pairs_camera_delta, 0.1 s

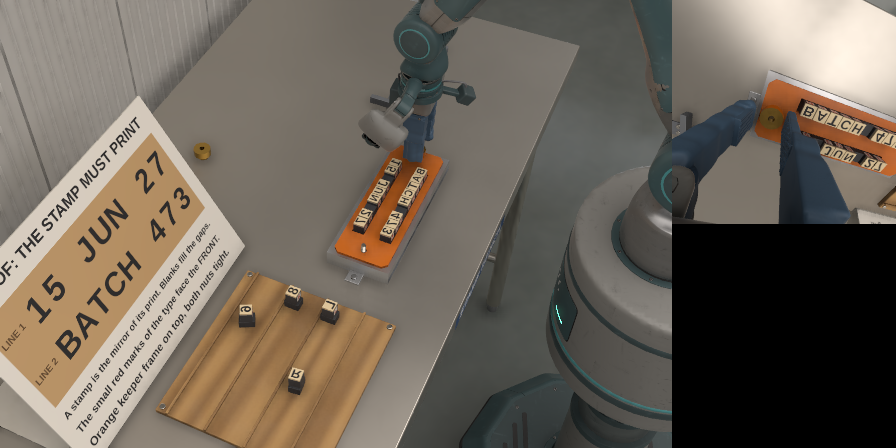R 130 -120 1519, 0 65 76, -37 70 -61, 36. Base. Camera 1129, 0 -66 -76

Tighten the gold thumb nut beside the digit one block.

position x=+8 y=+0 z=-1 rotation rx=+0.0 ry=-19.0 rz=-21.9 | base forward=+0 left=+0 turn_left=+0.0
